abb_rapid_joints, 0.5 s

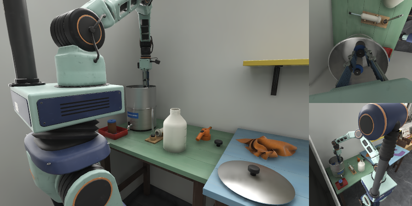R joints -9 50 31 78 -27 59 -77, 550 280 268, 0 0 -100, -85 -53 0, 28. Torso joints 434. Base. Camera -176 -486 388, 71 68 -20, 69 -72 -1
MoveAbsJ [-9.2,49.7,31.4,78.5,-27.4,59.2,-76.5], vmax, fine, tool0;
g_MoveTo 28.4;
Set_torso [434.0];
Set_base [0.0,0.0,0.0];

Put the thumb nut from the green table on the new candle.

MoveAbsJ [-17.6,46.8,17.2,78.5,-15.0,56.7,-21.3], vmax, fine, tool0;
g_MoveTo 0.0;
Set_base [-0.1,-0.2,0.0];
